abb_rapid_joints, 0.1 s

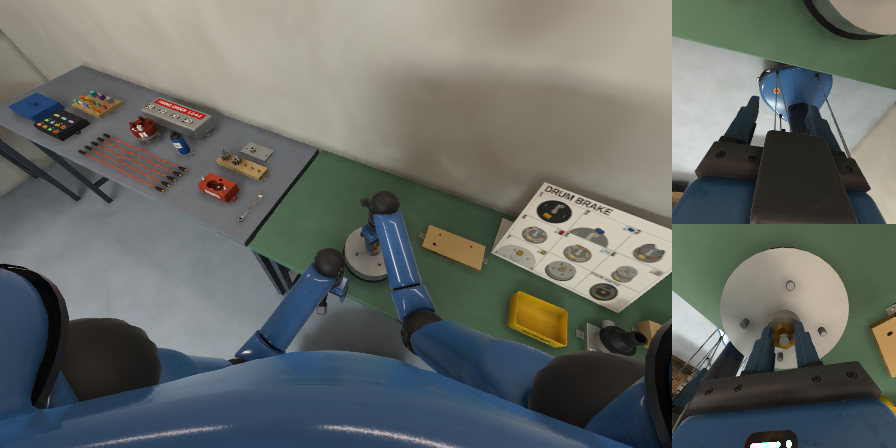R joints -15 15 91 0 -106 156, 507 -97 984, 0 0 -100, 64 -77 0, 29. L joints -34 -5 110 0 -105 13, 343 35 955, 0 0 -100, -36 -93 0, 68. Torso joints 836. Base. Camera 99 5 1747, 53 3 -85, 6 -100 0
T_ROB_R: MoveAbsJ [-15.4,14.6,91.1,0.1,-105.5,155.7], vmax, fine, tool0;
T_ROB_R: g_MoveTo 29.3;
T_ROB_L: MoveAbsJ [-34.4,-5.3,109.8,0.2,-104.7,13.4], vmax, fine, tool0;
T_ROB_L: g_MoveTo 67.8;
Set_torso [835.5];
Set_base [0.0,0.0,0.0];

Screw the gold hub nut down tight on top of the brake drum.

T_ROB_R: MoveAbsJ [-15.3,14.8,90.9,0.0,-105.6,166.1], vmax, fine, tool0;
T_ROB_R: g_MoveTo 42.3;
Set_base [-0.1,0.1,0.0];
